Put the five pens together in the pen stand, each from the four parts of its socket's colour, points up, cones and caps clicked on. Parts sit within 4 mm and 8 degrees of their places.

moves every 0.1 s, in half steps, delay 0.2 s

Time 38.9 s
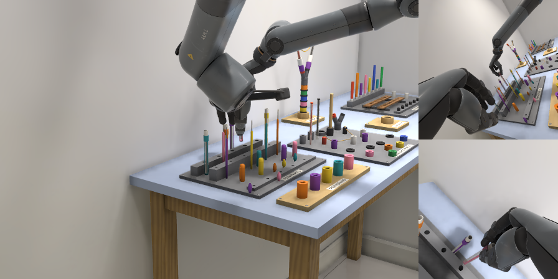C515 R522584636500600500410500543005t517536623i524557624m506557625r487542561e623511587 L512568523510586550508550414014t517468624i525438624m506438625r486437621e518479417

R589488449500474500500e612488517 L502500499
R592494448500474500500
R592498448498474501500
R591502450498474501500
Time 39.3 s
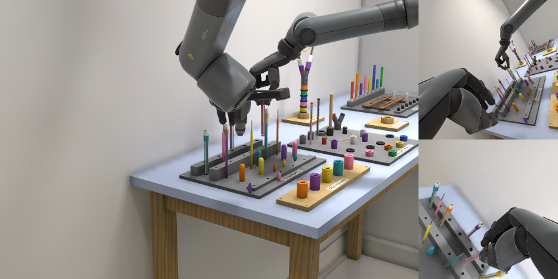C515 R540580626499600502403499526005t517536623i524557624m506557625r487541560e648510590 L512568524510586550508550414014t517468624i525438624m506438625r486437621e518479417

R591504450498474501500
R591504450499474503500
R593504449501474502500
R591504450500474500500
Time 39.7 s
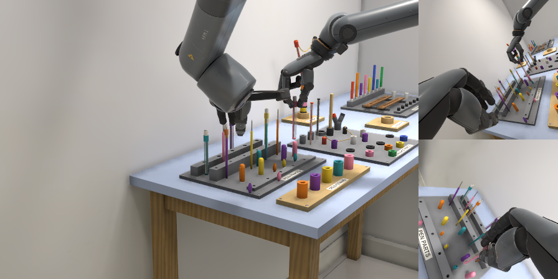C515 R560580615498600501400498507005t517536623i524557624m506557625r487541560e668501591 L512568523510586550508550414014t517468624i525438624m506438625r486437621e518479417

R586504454500476500500
R575506459500480500500
R562508465498482501500t499506499r500500499
R545508475498486501500
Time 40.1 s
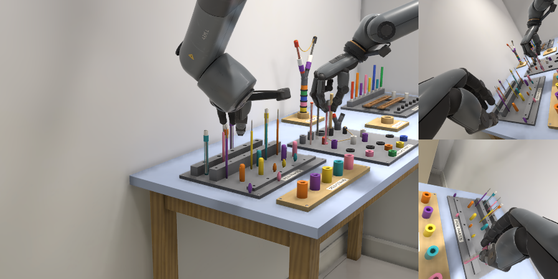C515 R579581604497600502401497488005t517536623i524557624m506557625r487541560e681488592 L512568523510586550508550414014t517468624i525438624m506438625r486437621e518479417

R531508484499492498500
R515504493499496498500
hold
hold
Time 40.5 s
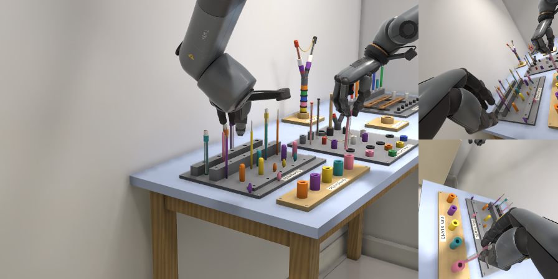C515 R588582599497600501402497480005t516536624i524557624m506558625r487541559e683482593 L512568523510586550508550414014t517468624i525438624m506438625r486437621e518479417

hold
R500506500499500496500
R498510501499500492500
R498514501
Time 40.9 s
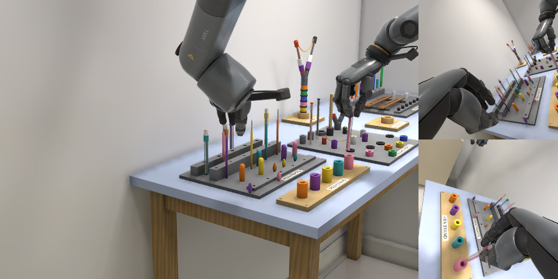C515 R588582599497600501402497479005t516536624i524557624m506558625r487541559e682482593 L512568523510586550508550414014t517468624i525438624m506438625r486437621e518479417

R498516501
R499514498
R500514500
R500518500
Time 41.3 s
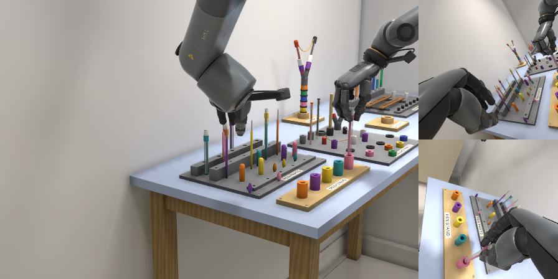C515 R587586599500600501402501479005t516536624i524557624m506558625r487541559e681485593 L512568523510586550508550414014t517468624i525438624m506438625r486437621e518479417

R499522498
R500528500
R500528500
R500524500
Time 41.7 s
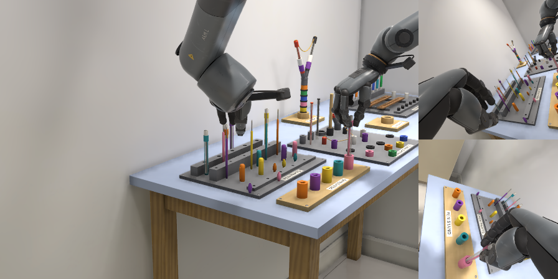C515 R588590599500600501402501479005t516536624i524557624m506558625r487541559e680489592 L512568523510586550508550414014t517468624i525438624m506438625r486437621e518479417

R500516500
hold
hold
hold
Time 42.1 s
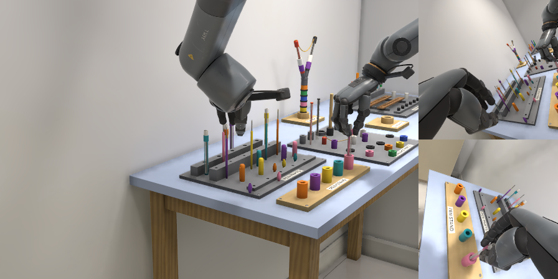C515 R587595599500600501402501479005t516536624i524557624m506558625r487541559e678491592 L512568523510586550508550414014t517468624i525438624m506438625r486437621e518479417

hold
R500502500t500503499i500499500m500498499
Rt500499500i500499500m500499500
Ri500501500m500501500
Rt500499500i500502500m500502500
R501500502t500498500i500503500m500503500
